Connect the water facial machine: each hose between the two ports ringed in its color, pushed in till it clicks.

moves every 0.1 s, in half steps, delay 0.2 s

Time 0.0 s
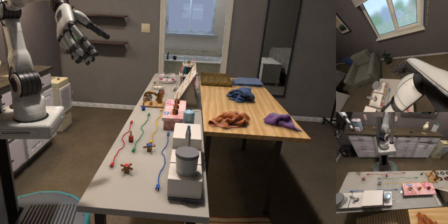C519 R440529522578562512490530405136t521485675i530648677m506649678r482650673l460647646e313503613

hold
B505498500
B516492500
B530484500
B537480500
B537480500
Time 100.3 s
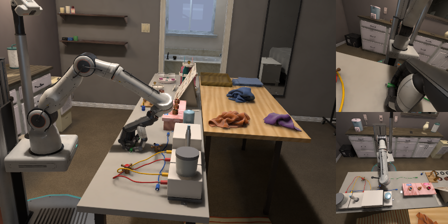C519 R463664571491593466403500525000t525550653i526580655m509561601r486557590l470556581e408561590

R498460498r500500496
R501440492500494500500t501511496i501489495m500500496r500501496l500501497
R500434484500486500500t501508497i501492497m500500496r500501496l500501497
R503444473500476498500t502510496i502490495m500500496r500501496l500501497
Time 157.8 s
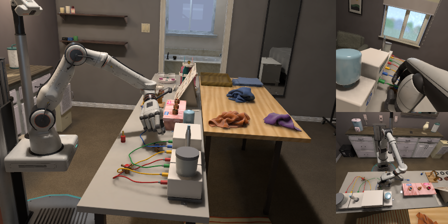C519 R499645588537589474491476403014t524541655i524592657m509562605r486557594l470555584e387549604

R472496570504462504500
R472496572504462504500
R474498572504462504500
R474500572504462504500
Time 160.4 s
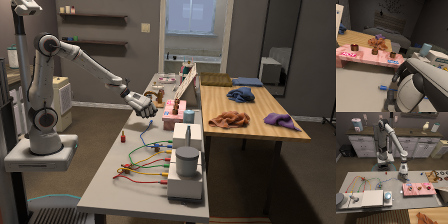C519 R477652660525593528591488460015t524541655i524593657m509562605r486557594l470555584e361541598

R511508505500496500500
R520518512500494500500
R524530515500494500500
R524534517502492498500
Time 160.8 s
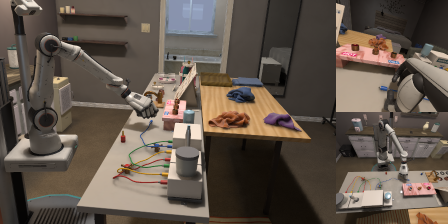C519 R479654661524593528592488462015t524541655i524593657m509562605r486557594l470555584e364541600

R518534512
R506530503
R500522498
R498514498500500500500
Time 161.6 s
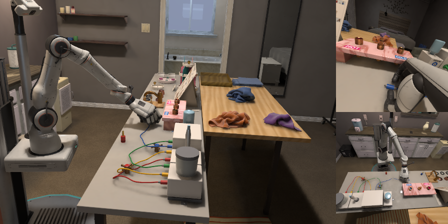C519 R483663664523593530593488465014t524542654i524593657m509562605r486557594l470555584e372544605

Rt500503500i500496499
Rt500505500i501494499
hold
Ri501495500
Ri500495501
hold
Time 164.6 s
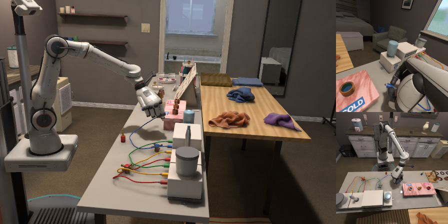C519 R499641623533593514537501407000t525550655i526579657m509564589r486561580l469559572e373544601

R521516437498536500500
R516522434500536500500
R512528432500536500500
R506534433498536500500
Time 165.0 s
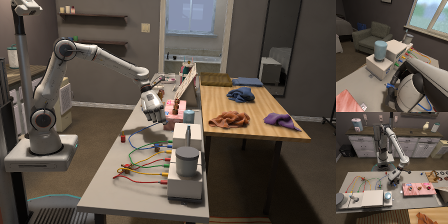C519 R503645611535594506514501401000t525550655i526579657m509564589r486561580l469559572e382547603

R504536435498532500500
R502530449498524500500
R500518464498518500500
R498508484t501515492i503485492
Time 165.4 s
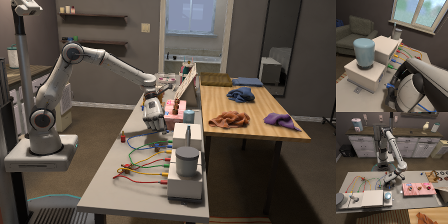C519 R504652597535594497490500400000t525550655i526579657m509564589r486561580l469559572e391550603

R497502494500502500500t501511495i502489495m500501499r500501499l500500499
Rt500508496i501492497
hold
hold
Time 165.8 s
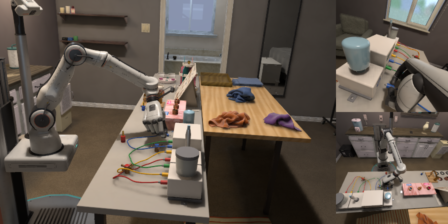C519 R504653595535594495487500401000t525550655i526579657m509565588r486562579l468559572e392551603

hold
R498498500
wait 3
R504494502500506500500
R510492503500512500500
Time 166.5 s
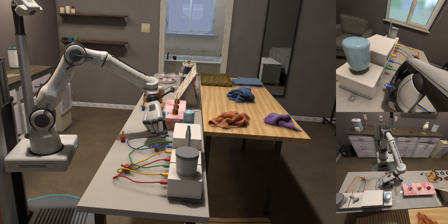C519 R504653595534594495487500401000t525550655i526579658m509565588r486562579l468559572e392551603

R520494502500512500500
R524496499500508500500t501510495i502491495m500499501r499500500l501500501
R518498498t501512494i502489494
R508498497t501513493i502488493
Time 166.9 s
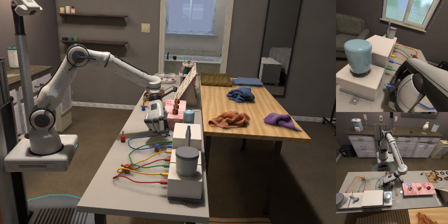C519 R507652596534594493479500402000t525550655i526579658m509565588r486562579l468559572e397555605

R504498498500500498500t501512494i502488494
R504500498t501508496i502492496m500501499r500500499
hold
R502500498
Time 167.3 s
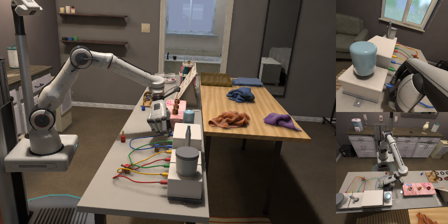C519 R510652595534594492478500402000t525550655i526579657m509564589r485562579l468559572e399555605

R504498498500502500500t501510495i502491495m500500501
R506496499500504500500t501512494i502489494
Rt502513493i502487493
Rt502515493i502486492
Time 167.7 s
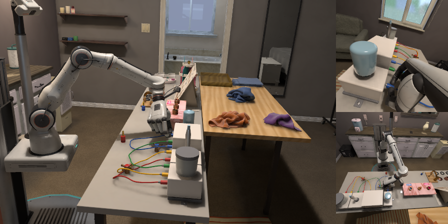C519 R510653595534594492477500403000t525550655i527579657m509565589r485562579l468559572e400556605

Rt503516492i502485491
Rt503517492i502484491
R504496498
R506496497500502500500t503517491
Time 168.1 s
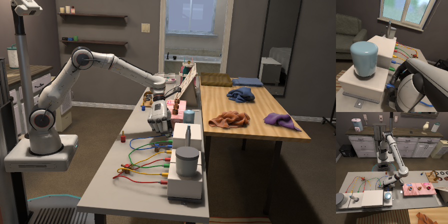C519 R510653595534594492477500403000t524550655i527579657m509564589r485562579l468559572e400556605

R508496497
R510496497500502500500
R511496495500502498500
R514496496500504498500
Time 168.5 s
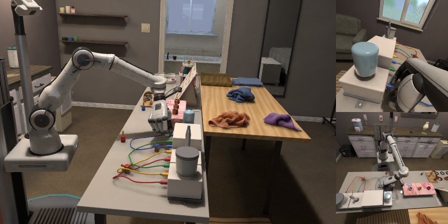C519 R511652595534594491475500403000t523550655i526579657m509564589r485562579l468559572e401557606

R516494496
R514496496500502500500
R514496496500502500500
hold
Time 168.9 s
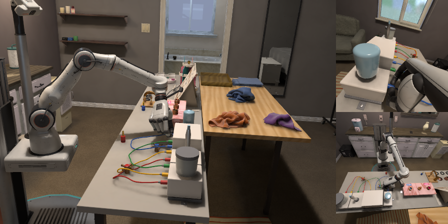C519 R512652595534594490473500404000t522551654i526579658m509564589r485562579l468559572e402558606

Rt505516493i504483490
hold
Ri501482488
R514494498500498498500i493485490
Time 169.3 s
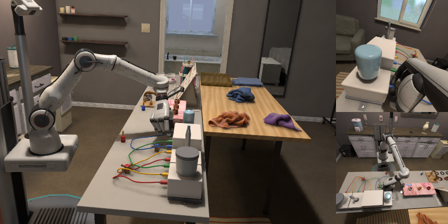C519 R513652595533594490472500404000t522552654i533579658m509564589r485562579l468559572e403559606

hold
Ri503482488
hold
R494500499
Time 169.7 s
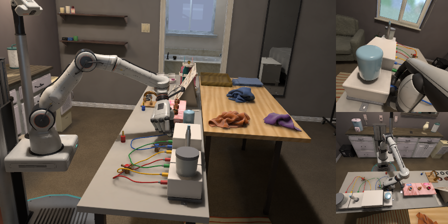C519 R514652595534593490472500404000t521551654i526579658m509564589r485562579l468559572e404559606

R486500498
R480502498t504516492
R478502499
hold
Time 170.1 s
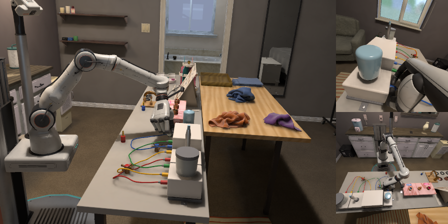C519 R513652595534593490473500404000t524550655i526579658m509564589r485562579l468559572e402558606

Rt499517491
hold
Rt498517491
hold
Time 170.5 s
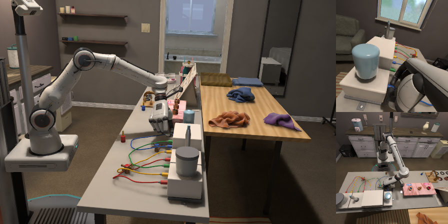C519 R512652595534593490473500404001t525549655i526578658m509564589r485562579l468559572e401557606

R486502498500496502500t497517491
R484502498502490502500
R490500497502492500500
R500496498
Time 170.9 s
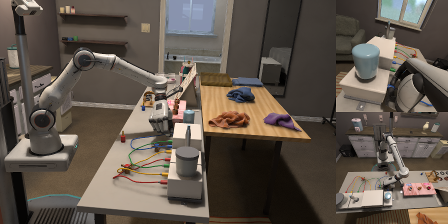C519 R511653595533594491475499403000t523550655i526578658m509564589r485562579l468559572e400556605

R506498499500502500500t497514493i503484490
R508498499500504500500t499510495i503489493m500500499l500500499
R508498499500504500500t499507497i502491495
R508496499500504500500l501500500
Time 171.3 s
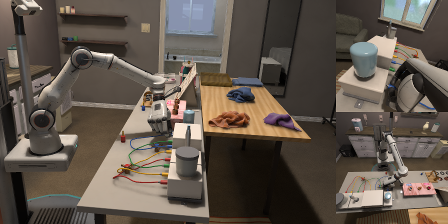C519 R511652595534594492477500403000t522550655i526578658m509564589r485562579l468559572e400557605

R510496499t502509496i501490494
R510496499500504498500t502511495i502488492
R510496499t503512495i503486491m500500501
R512496499500502500500t503513494i502484490
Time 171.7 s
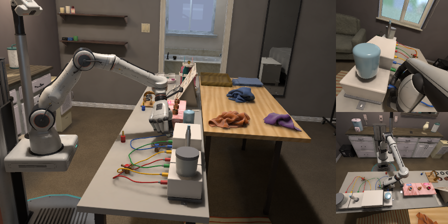C519 R512652595533594491474500403000t520550654i527578658m509564588r485562579l469559572e402558606

Rt504514493i503483489
R508496499t505515494i503482489
Ri504482488
hold
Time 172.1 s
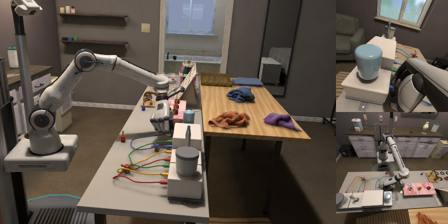C519 R513652595533594490472500404000t518551654i526578658m509564589r485562579l469559572e403559606

hold
R502498498
R498498498t503510496i503487492
R498498498t501503499i501496498
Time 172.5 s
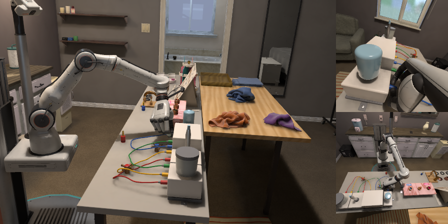C519 R513652595533594490472500404000t518551654i526578658m509564589r485562579l469559572e403559606

Rt499499500i499501500l500500501
Ri499502500l500500501
Rt500498500i499502500l501500500
Rt500497500i499503500l501500500
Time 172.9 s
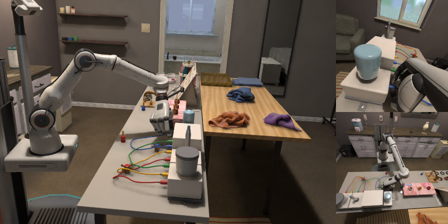C519 R513652595534594490472500404000t518550654i526579658m509564589r485562579l468559572e403559606

Rt502494500i499508499m500499503r500499502l501499502
Rt504496500i499507499m500498509r500498506l501497504
Rt505499500i499504499m500497511r501495507l501497508
Rm499498510r500497508l501499504
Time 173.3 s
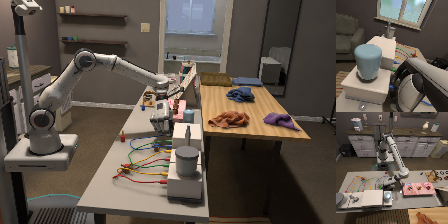C519 R513652595533594490472500404007t519546654i526585657m509564591r486561580l468559573e403559606

R496498498t503502501m499500507r500500506l502498504
R494502499500492500500m500500503r500501505l501499506
R490504499500486498500m500501503r500500503
R488502499500484498500r500500503
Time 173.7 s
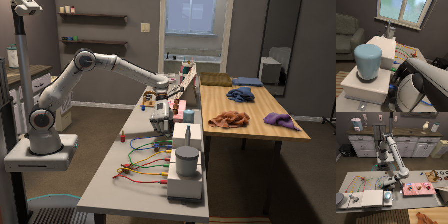C519 R513652595533594491473500404007t523546654i525588657m509561603r486558589l470555579e402558606

R490500499500486500500r500499502
R494500499m500500501r500499502
hold
hold
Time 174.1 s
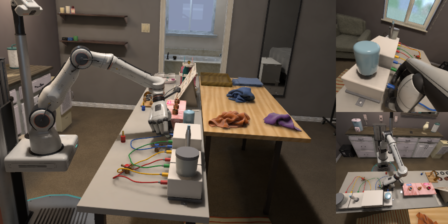C519 R511653595535594494484500401007t524547655i525588657m509562604r486557593l470555584e398555604

Rt500503500i500496500
Rt500505500i501495500
Ri501495500
Rt501498500i501494500
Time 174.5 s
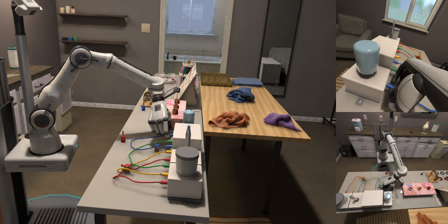C519 R511653595534594494483500401003t524549655i525585657m509561605r486557594l470555585e398555604

Ri500495500
Rt501502498i500497498
Rt501510496i502493495m500500497r500501497l501501497
Rt501516493i502489492m500500495r500500496l501501496
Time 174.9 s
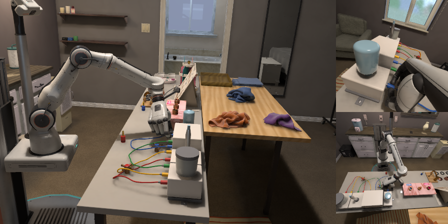C519 R511653595534594494483500401002t525548655i526580657m509561605r486557594l470555585e398555604

Rt501513494i502489494r500500496
Rt501514494i502488493m500500495r500500496l501501496
Ri502487493m500500496r500500496
Rm500500496r500501496l501501497
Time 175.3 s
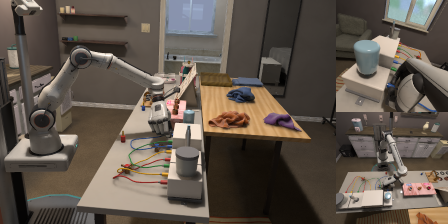C519 R511653595534594494484500401000t525551654i526580656m509562600r486557589l470556580e398555604

Ri503486493m500500496r500501496l500501497
Rt502514493m500500496r499501496l500501497
R500496498500504500500t502515493i503486492m500500496r499501496l500501497
R504494498500508500500m500501496r499501496l500501497
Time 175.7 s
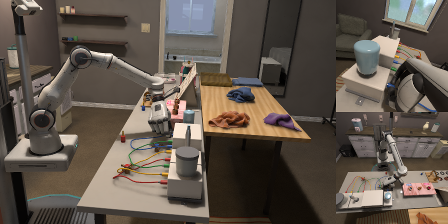C519 R511653595534594494483500401000t525551654i527580656m509562594r486558583l470558576e398555604

R508494497500508500500
R510494497500506498500
R512494497500506498500m500501498r500502499l500501499
R514494496500506500500
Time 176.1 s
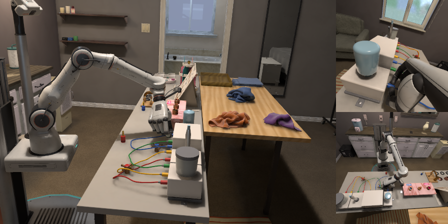C519 R511653595534594492478500402000t523551654i526580657m509563590r486559580l469559573e400557605

R514496496500506500500
R514496496
R510496497500502500500
hold
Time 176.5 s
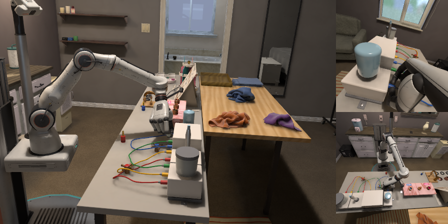C519 R513653595534594491474499403000t522552654i526580657m509564589r486560580l469560572e402558606

hold
R502498496
R496498496t506515493r499501499
R494500497
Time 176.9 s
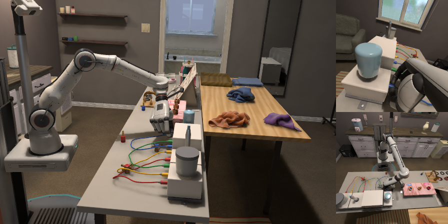C519 R513653595534594490474499403000t522552654i526580657m509564589r486560580l469560572e403558606

R496498496502502500500
hold
hold
Rt503508497i501493496
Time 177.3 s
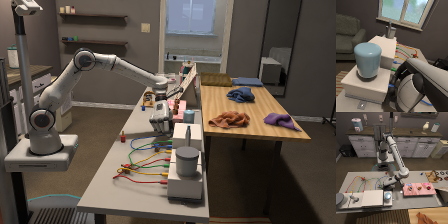C519 R513653595534594491474500403000t523551654i527580657m509564589r485561579l469560572e402558606

Rt500500499i500499500
Rt500499500i500501500
R498500496t500498500i500502500
Rt500498500i500503500
Rt500497500i499503500
Rt501492500i499508500m500499506r500498505l501497503
Rm500499508l500498504
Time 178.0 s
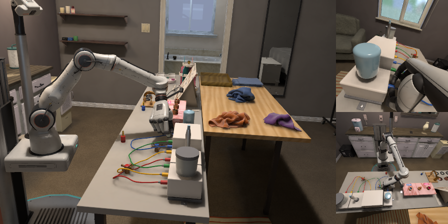C519 R512653595534594491474500404004t523548654i526583657m509564589r485561579l469560572e402558606

Rt501497500i499505500m499501510r500498510l501497508
Rm499500509r500499507l501499504
Rm500499508r500500505l501500502
Rr500500503l501500502
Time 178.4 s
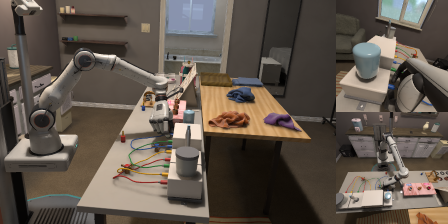C519 R512653595534594491474500404013t524542654i525589657m509563598r485558587l469557579e402558606

Rm500500503r500500503
hold
Rr500499502l500500502
Rm500500501r500499502l500500502
